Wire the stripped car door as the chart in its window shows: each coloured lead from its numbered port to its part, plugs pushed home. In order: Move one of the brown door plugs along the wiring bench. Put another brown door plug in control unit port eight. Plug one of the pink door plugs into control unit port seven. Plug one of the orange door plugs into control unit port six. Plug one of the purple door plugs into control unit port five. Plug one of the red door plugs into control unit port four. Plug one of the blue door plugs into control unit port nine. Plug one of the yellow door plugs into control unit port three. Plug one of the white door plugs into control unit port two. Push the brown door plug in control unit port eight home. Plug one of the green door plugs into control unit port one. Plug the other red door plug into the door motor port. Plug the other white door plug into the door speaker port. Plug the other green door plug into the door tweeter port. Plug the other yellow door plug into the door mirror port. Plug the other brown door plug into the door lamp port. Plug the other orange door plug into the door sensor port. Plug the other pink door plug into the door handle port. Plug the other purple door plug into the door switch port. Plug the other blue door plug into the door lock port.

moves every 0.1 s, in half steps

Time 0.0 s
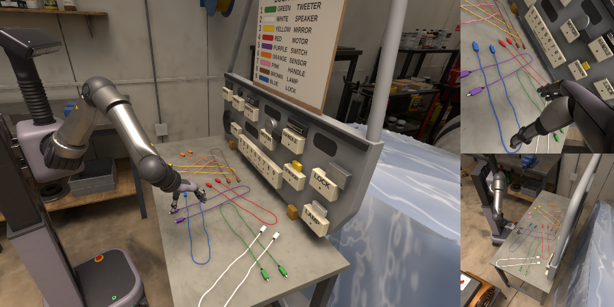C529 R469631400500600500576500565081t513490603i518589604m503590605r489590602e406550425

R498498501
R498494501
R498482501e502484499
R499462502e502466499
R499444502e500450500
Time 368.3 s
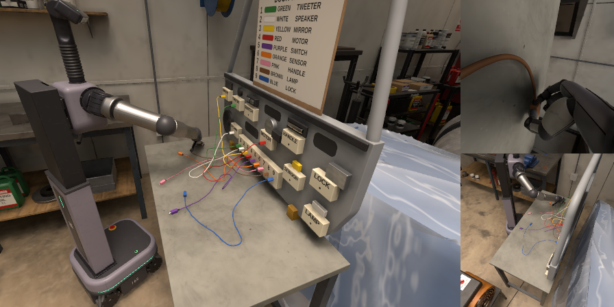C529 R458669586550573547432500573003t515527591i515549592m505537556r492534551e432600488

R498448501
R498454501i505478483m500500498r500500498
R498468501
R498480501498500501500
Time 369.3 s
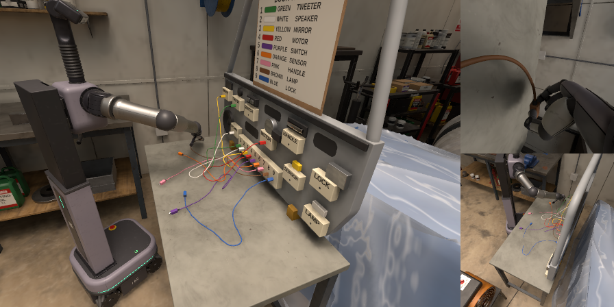C529 R458661586550573546432500573004t515527591i515549592m505538553r492536547e433594487

R493464498
R484430494
R473402491
R456388483e495442450
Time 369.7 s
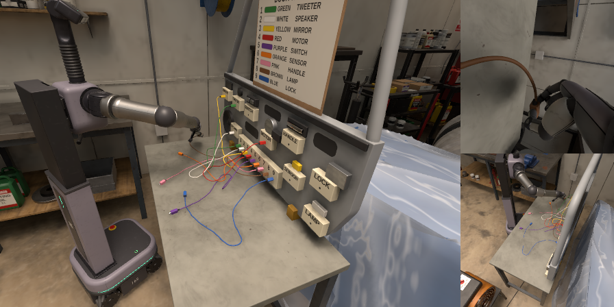C529 R456652585550573547432500573004t515527591i515549592m505538553r492536547e434587484

R444388477
R438396475500500500500
R440404477
R452424482
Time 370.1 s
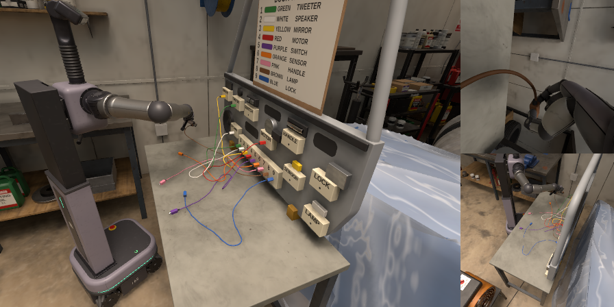C529 R447634581550573547432501573004t515527591i515549592m505538553r492536547e431580475

R463446487
R478470494
hold
hold
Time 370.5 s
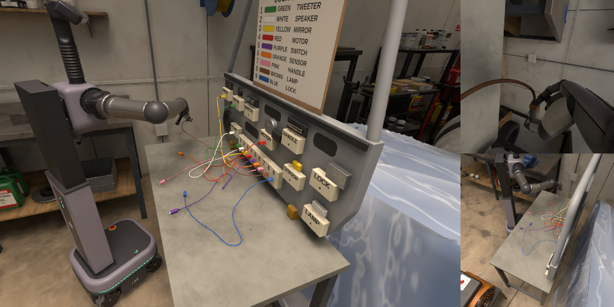C529 R442628579550573547432500573004t515527591i515549592m505538553r492536547e430580471

R498498501
R498498501
hold
B499498499
B497491494
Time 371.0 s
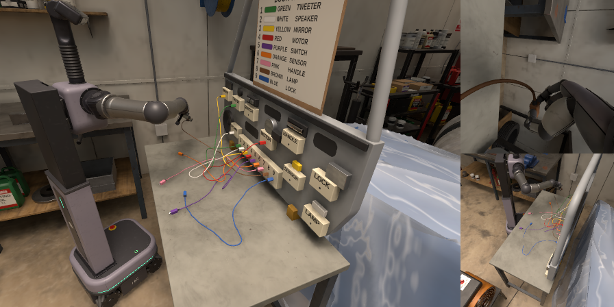C529 R442627579550573546432500573004t515527591i515549592m505538553r492536547e430580471

B493481488
B489470482
B485461476
B482452471
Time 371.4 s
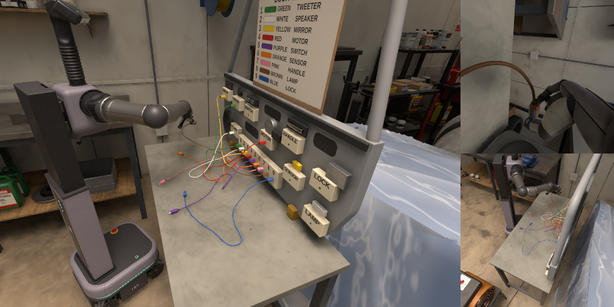C529 R452628563553573544435501576004t515527591i515549592m505538553r492536547e434580455

B479446466
B477441463
B475437460
B474435459
